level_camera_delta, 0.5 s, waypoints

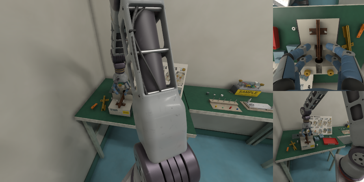R -103 440 583, 0 100 -1, -99 0 17, 40, tips 18 -28 147, 18 28 147, -18 28 146, -18 -27 146. Base. Head -50 37. Camera 1388, 0 60 80, 100 0 0

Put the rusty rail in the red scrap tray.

R500512501500500500490t500506500i500495500m500495500r500504500 B500500500
